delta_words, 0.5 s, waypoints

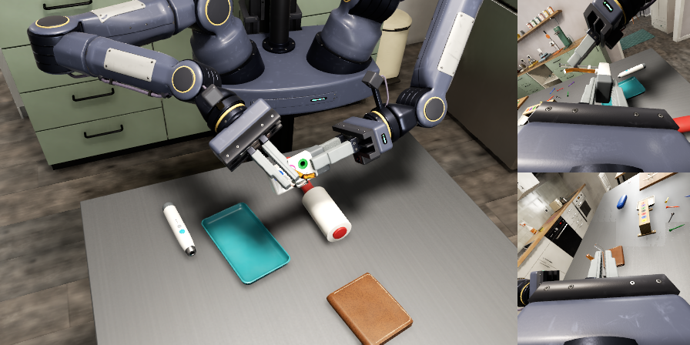R 47 504 516, 67 31 -68, -74 41 -53, 7. L 97 541 597, -88 18 -44, -31 49 82, 26. Camera 710, 0 69 72, 100 -1 0

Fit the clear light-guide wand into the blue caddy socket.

R left 1 down 3 away 3 tipaway 0 close 6 L right 1 up 1 near 1 tipaway 0 close 26
